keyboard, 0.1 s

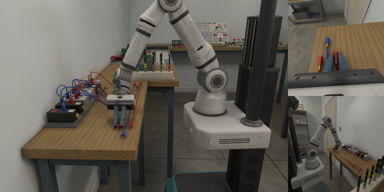R -107 395 811, -4 64 -76, -100 0 6, 13. Base. Camera 411, -1 33 94, 100 2 0

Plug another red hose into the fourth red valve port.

> r4 w1 x13
